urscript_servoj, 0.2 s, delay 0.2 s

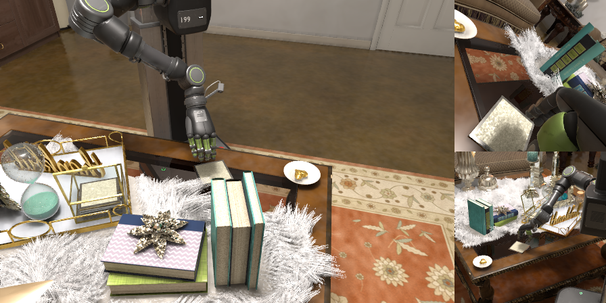R joints 91 53 51 117 28 60 -72, 455 -130 605, 0 1 -100, 97 -25 -1, 50, tips 16 17 113, 25 83 114, 7 83 114, -11 83 111, -28 84 97. Torso joints 603. Camera 1198 -518 1221, -68 42 -60, 51 86 2
servoj([1.5958, 0.9288, 0.8832, 2.0457, 0.4817, 1.0406, -1.2551])
rq_move(101)
set_thumb([0.016, 0.017, 0.113])
set_index([0.025, 0.083, 0.114])
set_middle([0.007, 0.083, 0.114])
set_ring([-0.011, 0.083, 0.111])
set_little([-0.028, 0.084, 0.097])
set_torso([0.603])

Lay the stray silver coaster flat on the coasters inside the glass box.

servoj([1.5484, 0.7538, 0.9085, 1.6343, 0.8484, 0.7434, -1.4921])
rq_move(102)
set_thumb([0.016, 0.016, 0.113])
set_ring([-0.011, 0.084, 0.111])
set_little([-0.028, 0.083, 0.097])
